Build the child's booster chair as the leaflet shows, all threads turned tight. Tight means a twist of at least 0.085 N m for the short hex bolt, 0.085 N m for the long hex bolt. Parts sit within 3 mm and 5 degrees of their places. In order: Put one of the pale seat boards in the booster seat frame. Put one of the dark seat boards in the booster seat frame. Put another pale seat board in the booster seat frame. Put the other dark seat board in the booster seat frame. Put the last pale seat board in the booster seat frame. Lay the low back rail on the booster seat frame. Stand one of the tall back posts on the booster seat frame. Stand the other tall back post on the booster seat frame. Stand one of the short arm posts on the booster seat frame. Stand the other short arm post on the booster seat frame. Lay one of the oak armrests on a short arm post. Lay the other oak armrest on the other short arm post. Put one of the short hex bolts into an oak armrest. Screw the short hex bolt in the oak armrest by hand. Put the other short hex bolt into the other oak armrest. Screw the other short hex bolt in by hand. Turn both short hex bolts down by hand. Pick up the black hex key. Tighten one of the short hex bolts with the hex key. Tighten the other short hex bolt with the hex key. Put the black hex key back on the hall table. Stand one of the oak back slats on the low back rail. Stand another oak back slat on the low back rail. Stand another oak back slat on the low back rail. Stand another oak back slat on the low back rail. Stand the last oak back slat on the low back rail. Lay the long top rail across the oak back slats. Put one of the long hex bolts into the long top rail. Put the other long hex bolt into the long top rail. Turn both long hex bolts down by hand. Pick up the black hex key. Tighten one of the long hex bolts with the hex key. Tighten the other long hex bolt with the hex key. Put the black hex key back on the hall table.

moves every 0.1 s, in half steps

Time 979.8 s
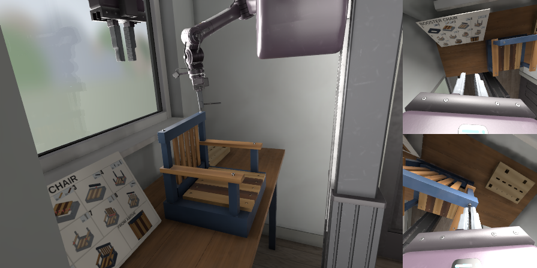C517 R497551509507600500498500600005e554448533 L457500392500600500562500578020e480424322

hold
hold
R502502500500516502500e498498499
R501502498500532500500
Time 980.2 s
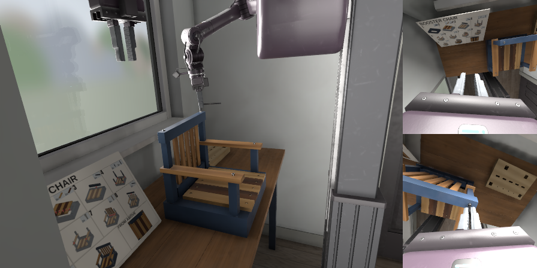C517 R497551508507600499507500600005e554448533 L457500392500600500562500578020e480424322

R501502498500538500500
R501502498500538500500
R502502500500538502500
R502502500500536502500
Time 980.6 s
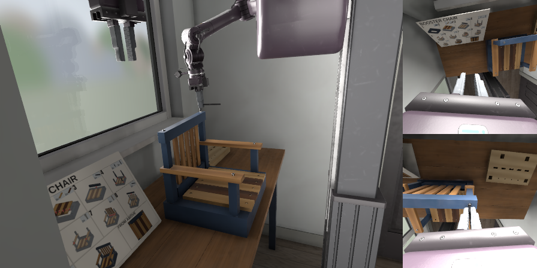C517 R497551508507600497535500594005e555449534 L457500392500600500562500578020e480424322

R502502500500522500500
hold
hold
R502502500500516500500
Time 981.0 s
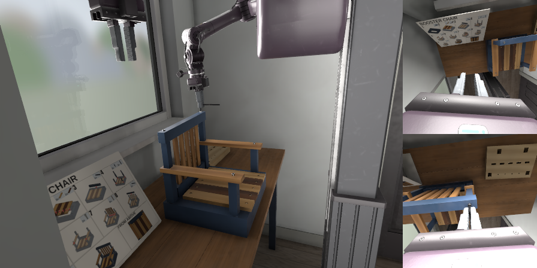C517 R497551508506600497543500590005e555450534 L457500392500600500562500578020e480424322

R502502500500532500500
R502502500500538502500
R502502500500538502500
R502502500500538500500
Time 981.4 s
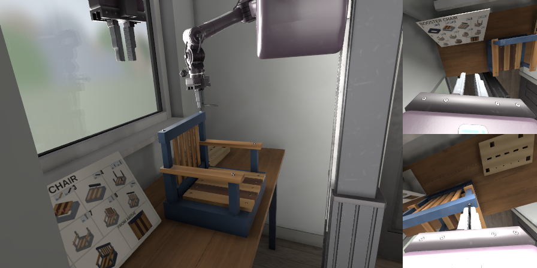C517 R497551508505600495565501576005e557452535 L457500392500600500562500578020e480424322

R502502500500536500500
R502502500500522500500
hold
hold
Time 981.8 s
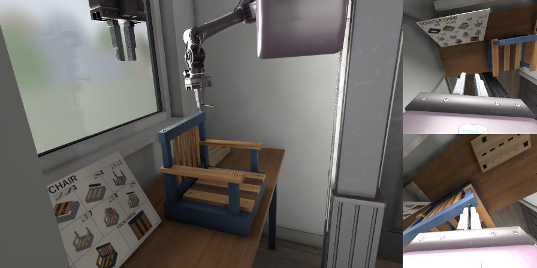C517 R497551508504600494577501564005e558453535 L457500392500600500562500578020e480424322

R502502500502518500500e493496498
R502502500500534500500
R502502500500538500500
R502502500500538500500
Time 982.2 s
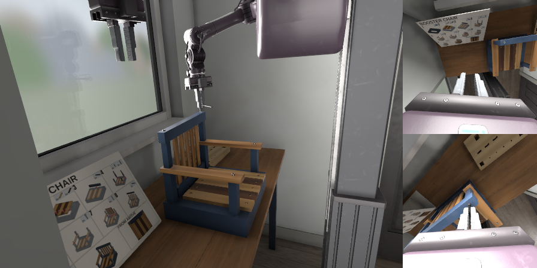C517 R497551507503600493588501548005e559453535 L457500392500600500562500578020e480424322

R502502500500538500500
R502502500500538500500
R500502500500538500500
R502502500500536500500
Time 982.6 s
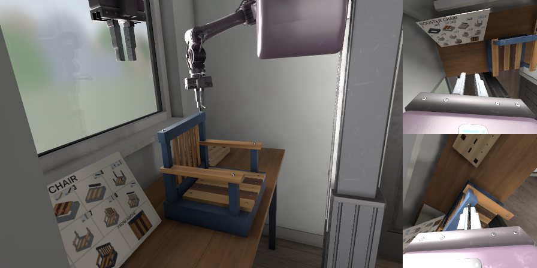C517 R496551507501600493598501521005e560454536 L457500392500600500562500578020e480424322

R502502500502522500500
R502502501502508500500
R502502501500502500500
hold
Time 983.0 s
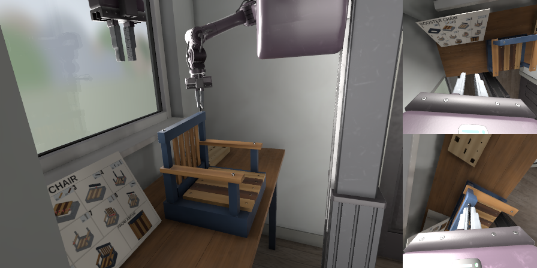C517 R496551507500600493599500511005e561455536 L457500392500600500562500578020e480424322

R502502500500502500500
R502502500500516500500
R502502500500532500500
R502502500500538500500
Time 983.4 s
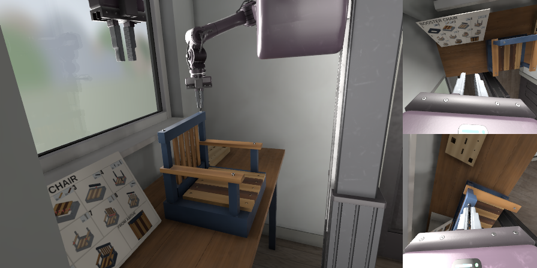C517 R496551507500600493600500499005e561456536 L457500392500600500562500578020e480424322

R502502500500538500500e498500499
R502502500500538500500
R502502500500538500500
R502502501500538500500
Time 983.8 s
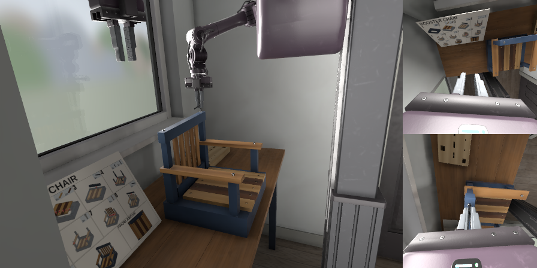C517 R496551507497600493596501471005e562456537 L457500392500600500562500578020e480424322

R502502501500536500500
R502502500500522500500
hold
hold
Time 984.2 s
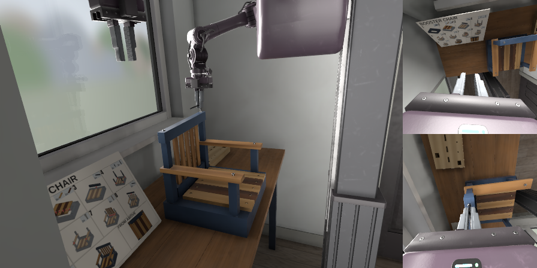C517 R495551507496600494589501455005e563457537 L457500392500600500562500578020e480424322

R502502500500518500500
R502502501500534500500
R502502501500538500500
R502502501500538500500
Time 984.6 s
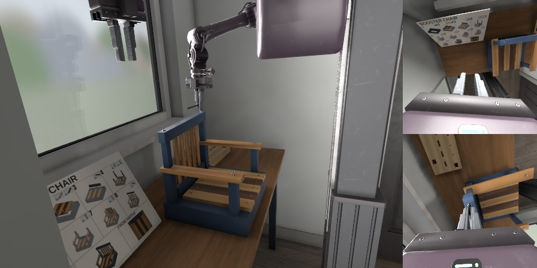C517 R495551508495600494579501438005e564458537 L457500392500600500562500578020e480424322

R502502501500538500500
R502502501500538500500e493498498
R502502501500538500500
R502502501500536500500
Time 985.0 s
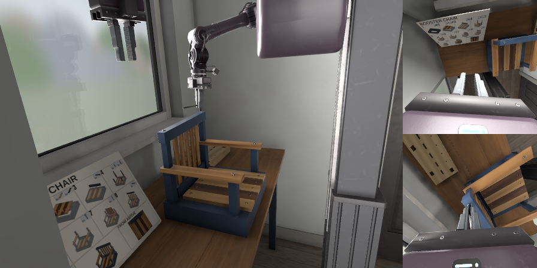C517 R495551508493600496558501419005e564458537 L457500392500600500562500578020e480424322

R502500501500522498500
hold
R504500499502502500500
hold
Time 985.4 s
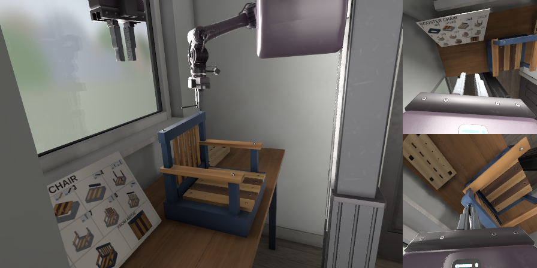C517 R495551508494600496550500413005e564458537 L456500392500600500562500578020e480424322

hold
R502500501500516500500
R502500501500532500500
R502500501500536500500
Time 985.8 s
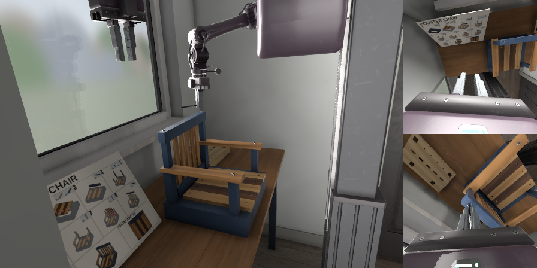C517 R495551508493600498539501408005e564458537 L457500392500600500562500578020e480424322

R502500501500536500500
R502500501500538500500
R502500501500538500500
R502500501500538500500
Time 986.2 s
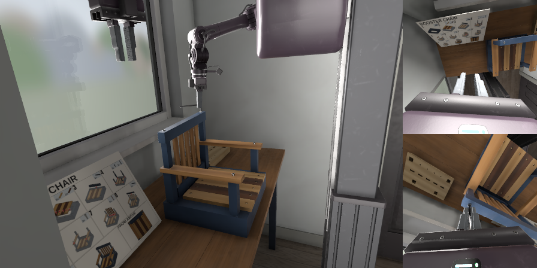C517 R495551508493600499514500401005e564460537 L456500392500600500562500578020e480424322

R502500501500534500500
R502500500500520500500
hold
hold
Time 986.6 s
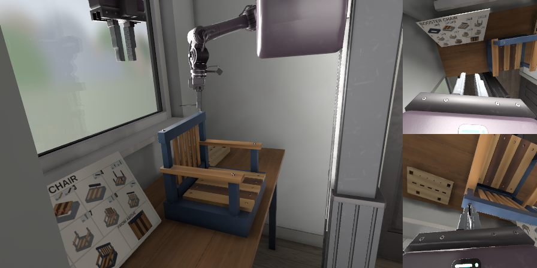C517 R495551509493600501494500400005e564460537 L457500392500600500562500578020e480424322

R504500501500516500500
R504500501500532500500e491500498
R502500501500538500500
R502500501500538500500
